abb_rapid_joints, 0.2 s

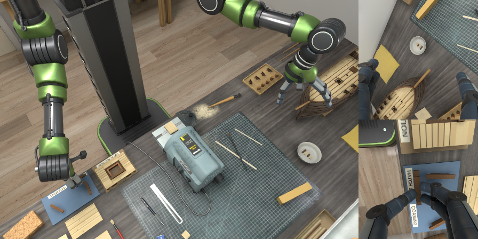R joints 28 2 70 -17 -103 -29, 351 -393 40, 8 0 -100, 100 2 8, 3, tips 0 -11 144, 12 10 146, -12 9 147. L joints 15 26 73 11 -110 16, 658 353 253, 45 12 -88, -75 -49 -45, 126, tips 0 75 145, 12 -74 147, -12 -74 147. Torso joints 843. Base. Camera 809 -265 934, -42 31 -85, 59 81 0
T_ROB_R: MoveAbsJ [28.0,1.8,70.2,-16.9,-103.0,-28.6], vmax, fine, tool0;
T_ROB_R: g_MoveTo 3.0;
T_ROB_R: Set_thumb [0.0,-10.5,143.9];
T_ROB_R: Set_index [11.5,9.8,146.3];
T_ROB_R: Set_middle [-11.5,9.4,146.5];
T_ROB_L: MoveAbsJ [14.9,26.4,72.9,10.9,-109.6,16.3], vmax, fine, tool0;
T_ROB_L: g_MoveTo 126.1;
T_ROB_L: Set_thumb [0.0,75.2,145.4];
T_ROB_L: Set_index [11.5,-74.1,146.5];
T_ROB_L: Set_middle [-11.5,-74.1,146.5];
Set_torso [842.5];
Set_base [0.0,0.0,0.0];

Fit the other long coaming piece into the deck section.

T_ROB_R: MoveAbsJ [19.7,-2.5,79.8,-13.8,-109.1,-21.3], vmax, fine, tool0;
T_ROB_R: g_MoveTo 0.0;
T_ROB_R: Set_thumb [0.0,6.6,135.8];
T_ROB_R: Set_index [11.5,-6.0,138.8];
T_ROB_R: Set_middle [-11.5,-7.6,138.5];
Set_base [-0.1,0.0,0.0];
